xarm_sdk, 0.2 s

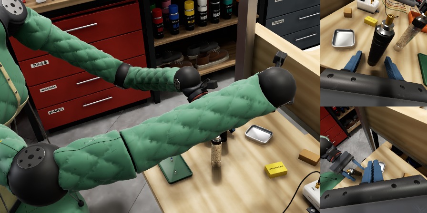R 1000 36 183, -6 73 -68, 100 7 0, 3. L 888 49 22, 63 -59 -51, -69 -72 0, 62. Camera 971 -759 778, -25 74 -62, 96 25 -9
right.set_servo_cartesian([1000.0, 35.7, 183.0, -179.9, -47.0, 94.1])
right.set_gripper_position(27)
left.set_servo_cartesian([888.0, 49.2, 21.7, -179.6, -59.5, -44.0])
left.set_gripper_position(478)

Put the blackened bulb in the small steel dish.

right.set_servo_cartesian([999.9, 35.6, 183.1, -179.9, -46.9, 94.1])
right.set_gripper_position(6)
left.set_servo_cartesian([874.0, 62.9, 37.3, -179.5, -59.5, -44.1])
